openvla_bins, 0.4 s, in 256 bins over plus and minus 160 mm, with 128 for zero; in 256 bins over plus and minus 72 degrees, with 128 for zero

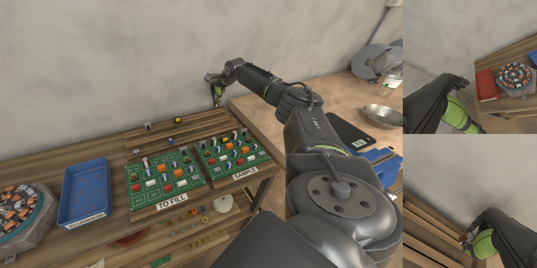R 69 -163 855, 0 73 69, -40 -63 67, 9, tips 15 30 124, 15 63 125, 7 44 71, -10 41 62, -21 40 56. L -569 156 148, 0 73 69, 66 51 -55, 96, tips 15 12 123, 21 -106 124, 4 -106 125, -13 -107 122, -28 -104 102. Base. Head -42 43. Camera 545, 0 -73 -69

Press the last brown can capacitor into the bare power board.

94 156 79 128 128 128 0 129 128 128 128 127 128 128 128 125 128 128 126 127 128 126 128 128 128 128 128 128 255 128 128 128 128 128 128 128 128 128 128 128 128 128 128 128 128 128 128 128 128
